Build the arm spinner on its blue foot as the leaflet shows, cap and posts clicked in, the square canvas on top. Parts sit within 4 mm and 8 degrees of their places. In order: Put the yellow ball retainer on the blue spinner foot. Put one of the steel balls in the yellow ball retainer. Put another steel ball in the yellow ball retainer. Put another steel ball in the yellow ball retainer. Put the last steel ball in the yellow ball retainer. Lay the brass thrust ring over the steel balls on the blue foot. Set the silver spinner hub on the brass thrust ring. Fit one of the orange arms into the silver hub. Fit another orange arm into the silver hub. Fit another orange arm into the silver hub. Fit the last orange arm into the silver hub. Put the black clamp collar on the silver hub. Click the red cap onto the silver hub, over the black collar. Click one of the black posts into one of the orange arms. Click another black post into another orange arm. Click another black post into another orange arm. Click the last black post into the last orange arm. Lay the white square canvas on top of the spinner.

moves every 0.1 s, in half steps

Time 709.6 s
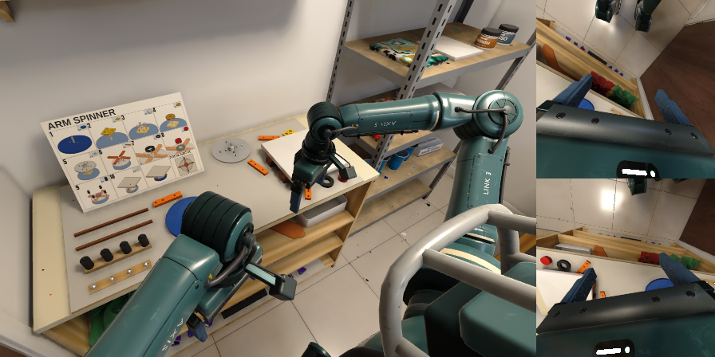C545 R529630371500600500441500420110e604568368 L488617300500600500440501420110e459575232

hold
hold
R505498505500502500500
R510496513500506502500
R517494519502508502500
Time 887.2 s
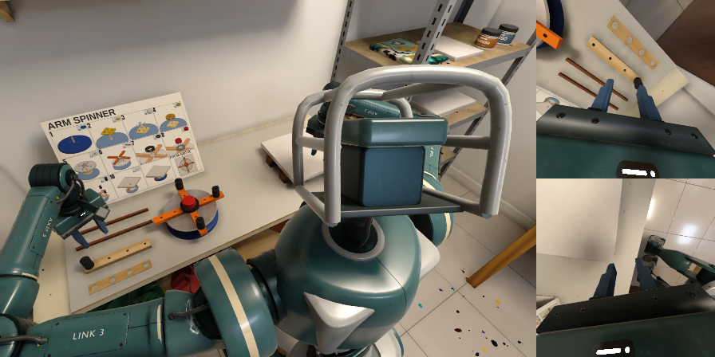C545 R549648431500600500579500439034e620614423 L395659354500600500447500415042e410617281

L416532467500492500500
L444552481498494500500
L472564490
L491556497500500502500
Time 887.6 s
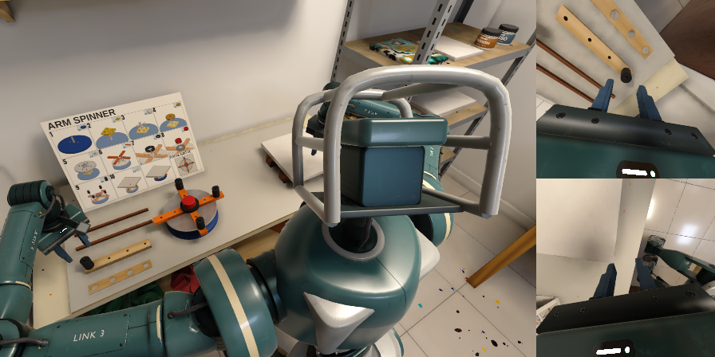C545 R549648431500600500579500439034e620614423 L382670349501600499451500413042e410619280

L498538500
L502520500
hold
L500500500
hold
L500502502
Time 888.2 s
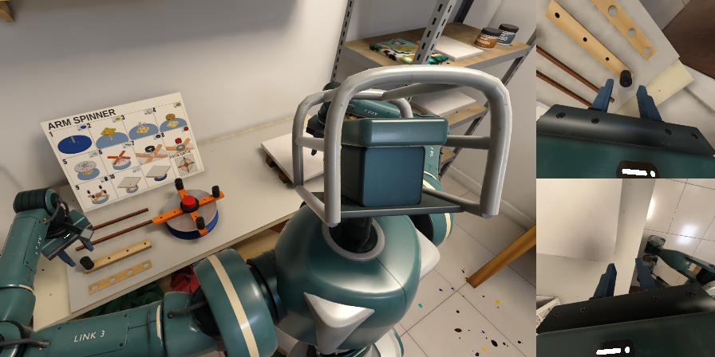C545 R549648431500600500579500439034e620614423 L382674349500600500450500413042e410620279

L502514500
L502528500
L502536498
L500536500e500498498
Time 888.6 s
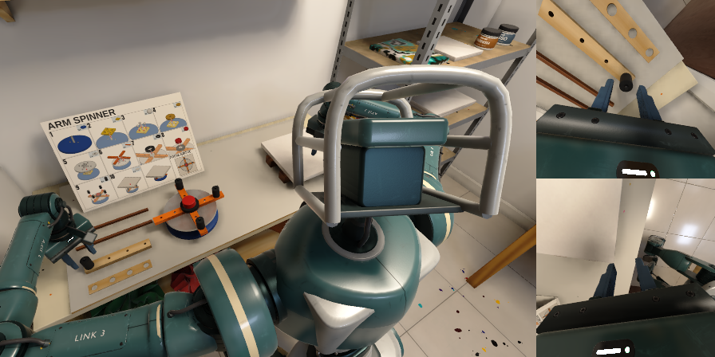C545 R549648431500600500579500439034e620614423 L382679349500600500450500413042e410621279

L502532500
L500522500
L500514500
hold
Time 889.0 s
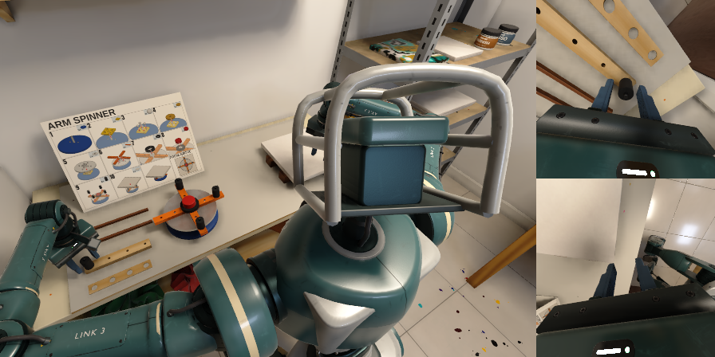C545 R549648431500600500579500439034e620613423 L382684349500600500451500413042e410621279

hold
L500498500500500500473
hold
L500500500
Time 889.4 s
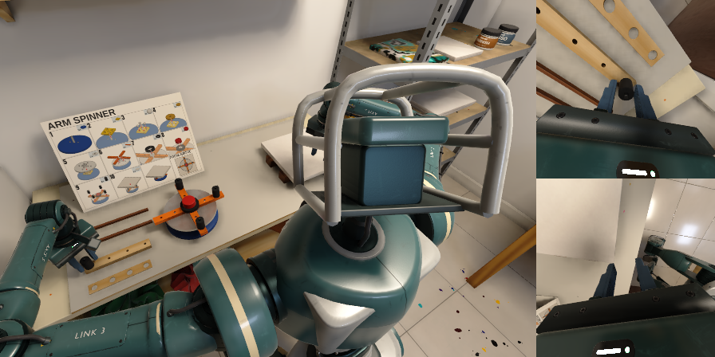C545 R549648431500600500579500439034e620613423 L382684349500600500450500413027e410621279

hold
hold
hold
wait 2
L500486500
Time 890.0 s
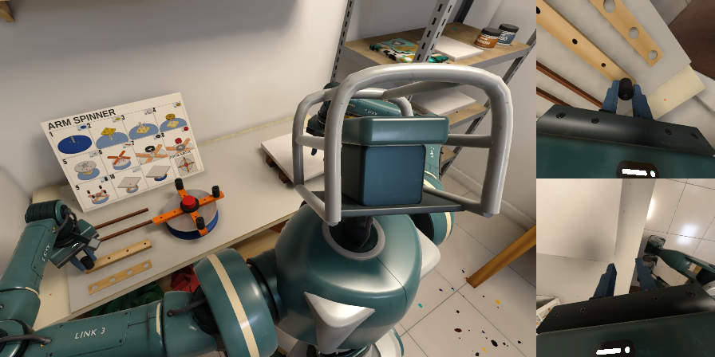C545 R549648431500600500579500439034e620613423 L382684349500600500450500413023e410621279

L502472502
L517460515
L535456531
L557460547
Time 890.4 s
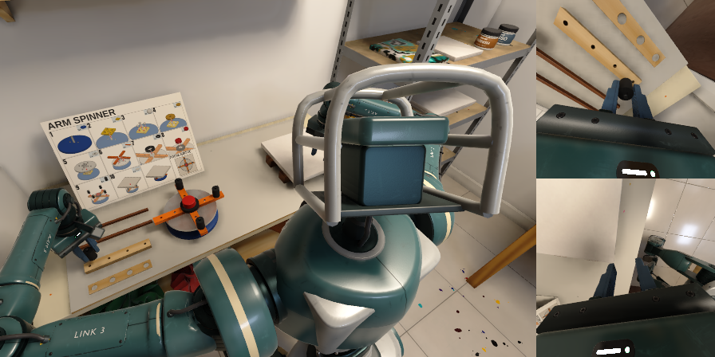C545 R549648431500600500579500439034e620613423 L387675353500600500451500413023e410620280

L570468557
L575472563
L576472565
L578474564
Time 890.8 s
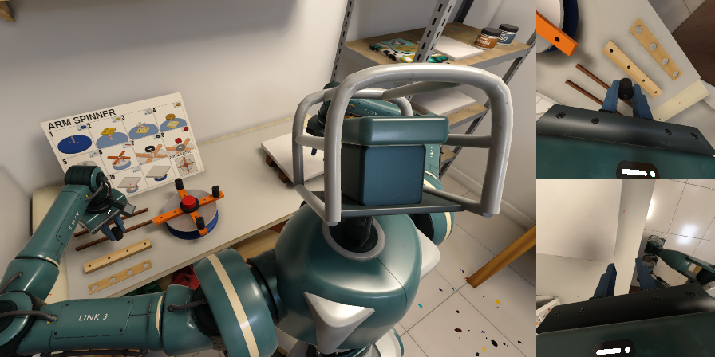C545 R549648431500600500579500439034e620613423 L403669366500600500450500413023e409619290

Re498500500 L578474564e498488561
L578474564e500484563
L573476563
L566486556
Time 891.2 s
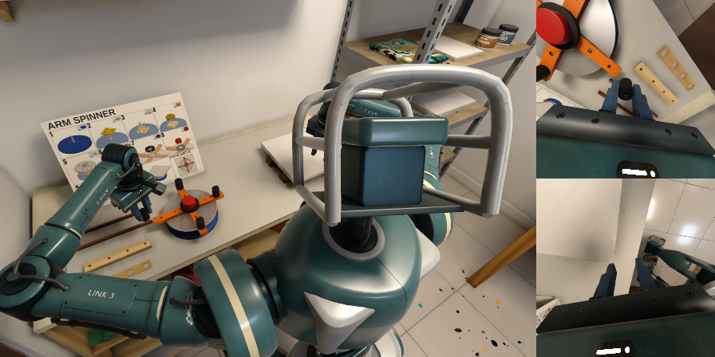C545 R549648431500600500579500439034e620613423 L419664379500600499450499413023e409616303

L554496546
L533510527
L512520510
L502518500
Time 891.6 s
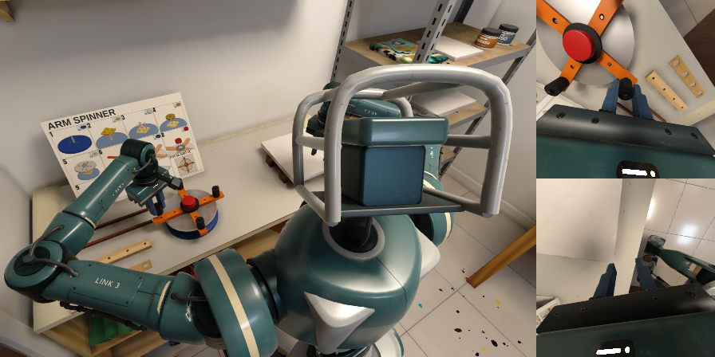C545 R549648431500600500579500439034e620613423 L425667384500600499450499413023e410617311

L500508500502500500500
hold
hold
L500506498
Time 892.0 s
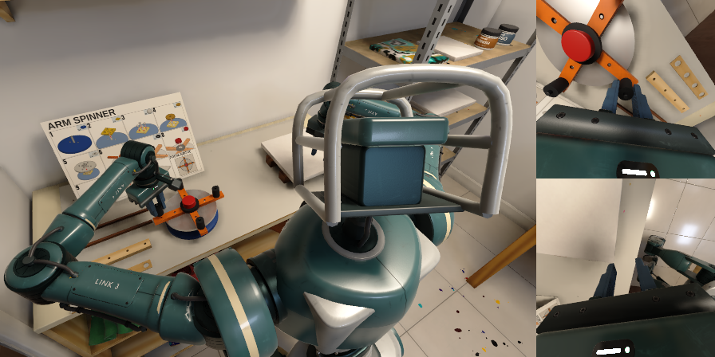C545 R549648431500600500579500439034e620613423 L425667384500600500450500413023e410617310

L501512496498500500500
L501514496
L502514500
L500514500
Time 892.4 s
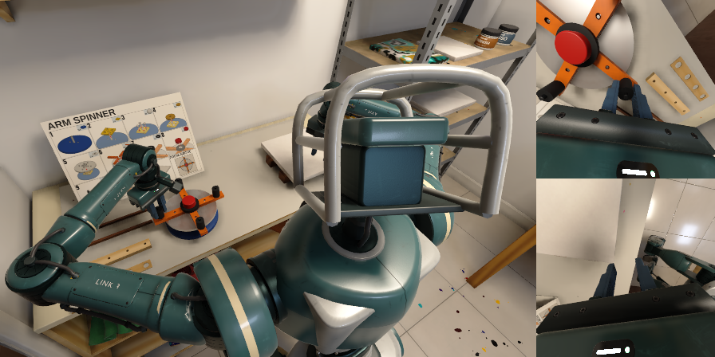C545 R549648431500600500579500439034e620613423 L425670384500600499450499413023e410618310

L500514500
hold
hold
hold
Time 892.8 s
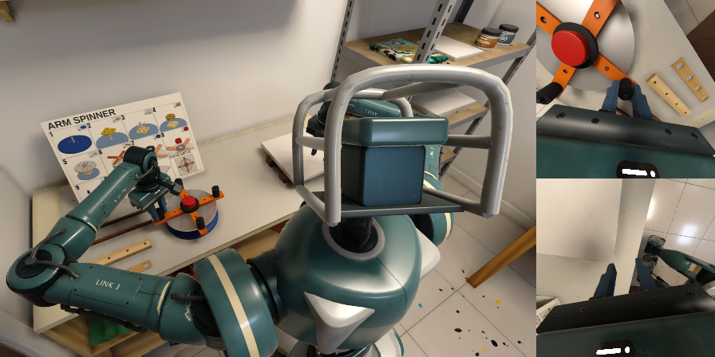C545 R549648431500600500579500439034e620613423 L425671384500600499451499413023e410619310

L500508500502500498500
L500514500503500495500
L500516498503500495500
L500516500501500496500
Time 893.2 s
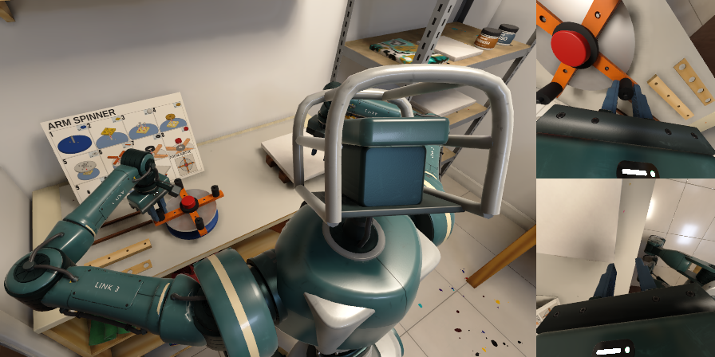C545 R549648431500600500579500439034e620613423 L425672384502600502451503413023e409620309

L502518500
L502516500
L502510500
L502504500498500502500
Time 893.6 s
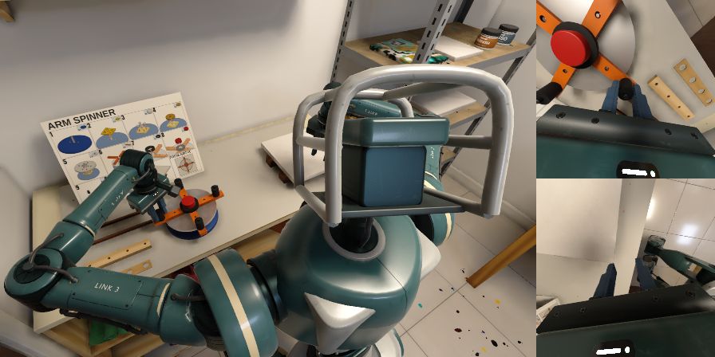C545 R549648431500600500579500439034e620613423 L425673384503600502451503413023e409620309

L502498500496500503500
L502492500496500503500
L502488500497500505500
L500488500
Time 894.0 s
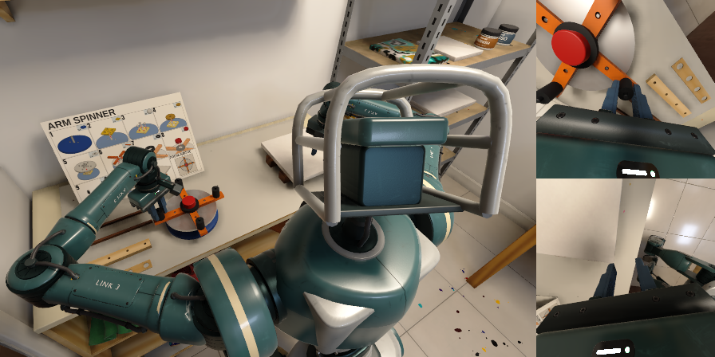C545 R549648431500600499579500439034e620614423 L425671384500600499451499413023e410619310

L500488502
hold
hold
L500496500
R500498498
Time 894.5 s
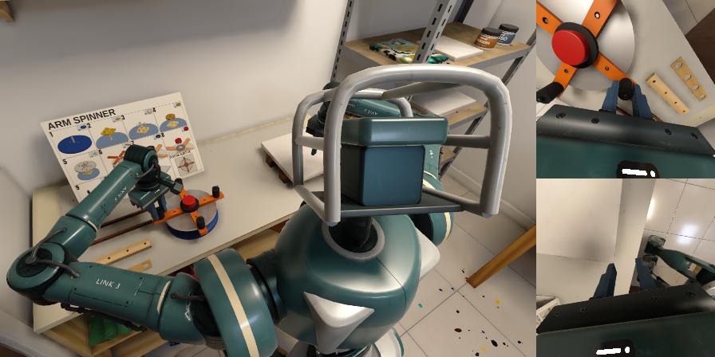C545 R549648431500600499579500439034e620613423 L425671384499600499451498413023e410619311

R493492495 L500500500
R482484491 L500504500502500498513
R471472485 L500504500
R462462478e462466512 L500502500
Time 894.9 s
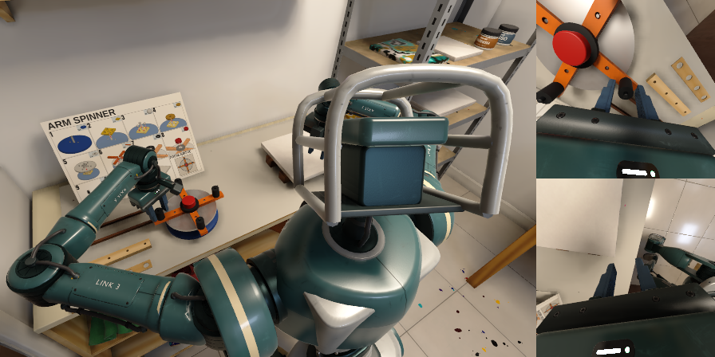C545 R545645430500600499579500439034e617612424 L425671384500600499451499413036e410619310

R458458477502498500500e459456511 L500488500
R460460478e463458508 L500470498
R471470483e470462503 L500454498
R482480487e482470499 L495446493
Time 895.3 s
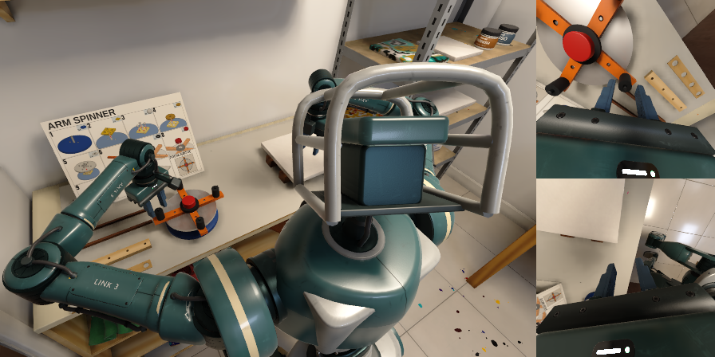C545 R537636425500600500580500440034e609603426 L425664384500600500451500413036e410617310

R491490493 L481444473
L465444447498498500500
L454448431
L449452423500496500500
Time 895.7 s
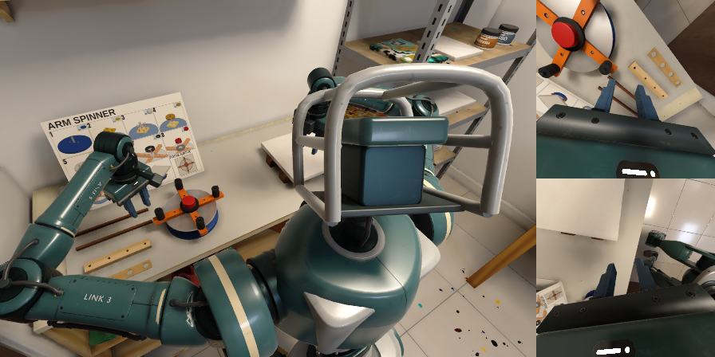C545 R536635424500600500580500440034e608601426 L417653372500600499451500413036e409614301

L446454420
L444454420500496500500
L446454420
L446454422
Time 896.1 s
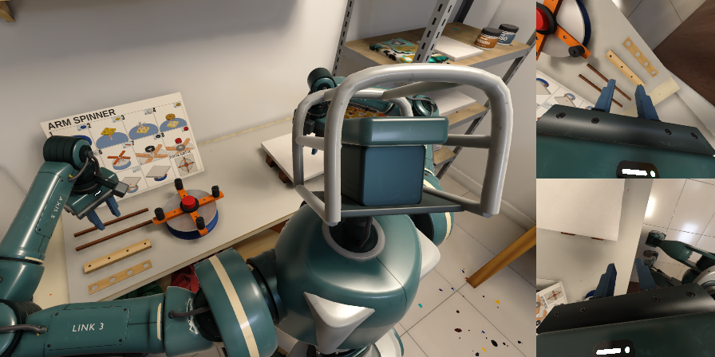C545 R536636424500600500580500440034e608601426 L406643355500600500453500412036e409613286

L452458431498498500500
L460466442
L471474458500498500500
L479484473
